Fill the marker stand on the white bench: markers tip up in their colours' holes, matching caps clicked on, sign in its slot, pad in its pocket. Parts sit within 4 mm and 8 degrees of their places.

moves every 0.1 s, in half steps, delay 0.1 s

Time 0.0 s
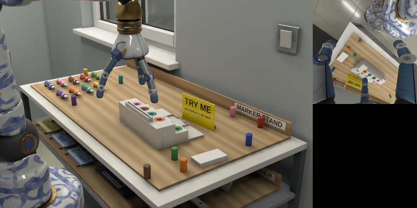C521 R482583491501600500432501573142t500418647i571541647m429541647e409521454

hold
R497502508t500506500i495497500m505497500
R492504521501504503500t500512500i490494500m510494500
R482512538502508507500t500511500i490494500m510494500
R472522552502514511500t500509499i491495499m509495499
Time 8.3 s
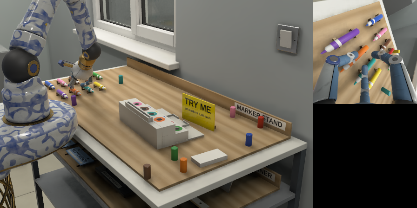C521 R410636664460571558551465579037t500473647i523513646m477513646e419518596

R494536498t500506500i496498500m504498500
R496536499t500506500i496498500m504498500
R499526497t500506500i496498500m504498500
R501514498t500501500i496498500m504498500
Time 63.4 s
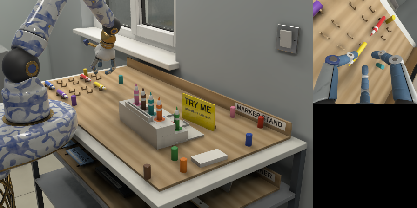C521 R435626682472585545570486570038t500473647i523514646m477514646e425521596

R436520592526482499500
R439524591526482499500e518552543
R443526586524482498500
R454530566520486499500
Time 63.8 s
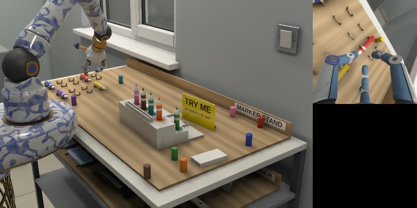C521 R421630701466576555560473575038t500473647i523514646m477514646e428530605

R473528543513492499500
R490522522
R497514508504498500500
R500508500
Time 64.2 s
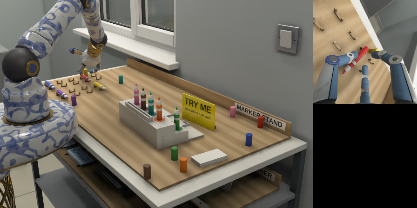C521 R413636712462571559555465576038t500473647i523514646m477514646e430539611

hold
hold
hold
hold
R501512498500498500500t500505500i496498500m503498500
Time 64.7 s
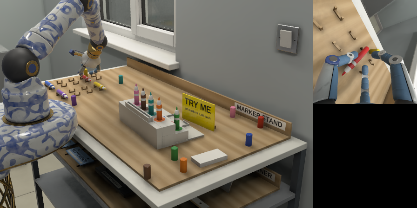C521 R413637712462571560554464576038t500473647i523514646m477514646e432540611

R501526496500496500500
R503532499t500505500
R503530499t500505500i496498500m503498500
R500522500t500505500i496498500m503498500
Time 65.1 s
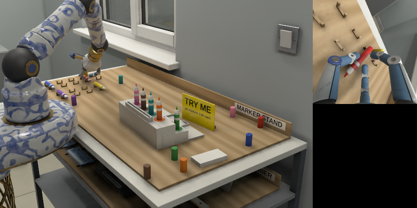C521 R413642712461571559553464577030t500478647i520512646m479512646e434545612

R500514500t500505500i496498500m503498500
Rt500500499i496498500m503498500
Rt500499499i496498500m503498500
R503502499t500499500i501500500m503498501
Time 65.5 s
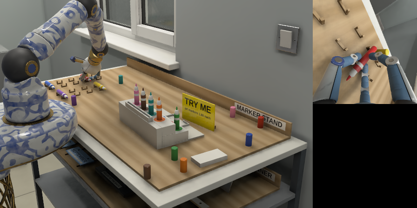C521 R413644712461570559553464577023t500481647i517510647m482511646e435546613

Rm503498500
Rt500499500m504497500
R500502500m505497500
hold
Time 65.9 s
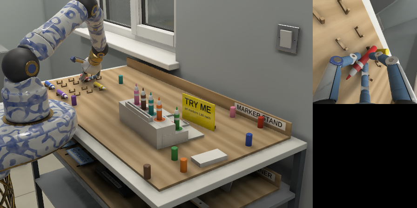C521 R413644711461570559553464577022t500480647i518510647m485509647e435546613

R500500500t500504499i496498498m503498498
R501488498498500499500t500508497i491495495m508495494
R502474494497502501500t500512495i486492493m513492491
R513460477493506502500t500510496i491495496m511492493
